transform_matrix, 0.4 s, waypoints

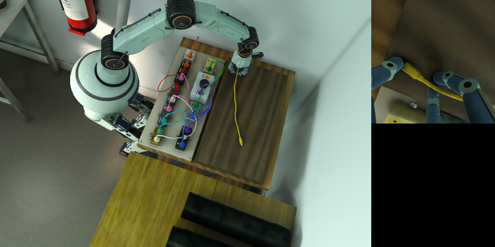R 493 215 840, 1 2 -100, -3 -100 -2, 34, tips 0 -56 147, 7 5 147, -8 5 147. Base. Camera 440 -784 2196, -7 43 -90, 95 31 8
matrix: 1.000 -0.028 0.006 0.493 -0.028 -0.999 0.021 0.215 0.005 -0.021 -1.000 0.840; gripper: 0.034; thumb: 0.000 -0.056 0.147; index: 0.007 0.005 0.147; middle: -0.008 0.005 0.147
base: 0.000 0.000 0.000

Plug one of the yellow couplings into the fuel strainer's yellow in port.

matrix: 1.000 0.016 -0.010 0.492 0.019 -0.898 0.441 0.212 -0.002 -0.441 -0.898 0.843; gripper: 0.030; thumb: 0.000 -0.049 0.147; index: 0.009 0.005 0.147
